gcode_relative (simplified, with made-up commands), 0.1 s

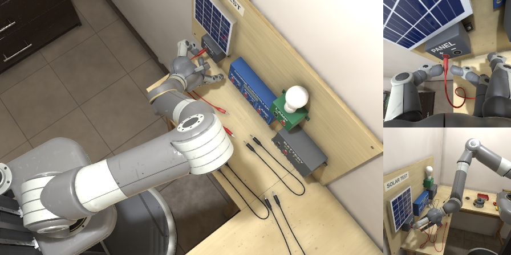R 629 272 129, 71 47 -52, 8 -79 -61, 14, tips 0 -20 158, 30 99 174, 0 17 162, -30 99 175. Base. Camera 272 -275 1388, 15 26 -95, 85 -52 0

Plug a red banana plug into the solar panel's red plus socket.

G91 G1 X-2.0 Y1.0 Z-1.8 A0.0 B0.0 C0.0 S15.7
M100 (thumb) 0.0 1.9 0.0
M100 (index) 0.0 3.5 -2.9
M100 (middle) 0.0 -1.2 -0.7
M100 (ring) 0.0 3.3 -2.4
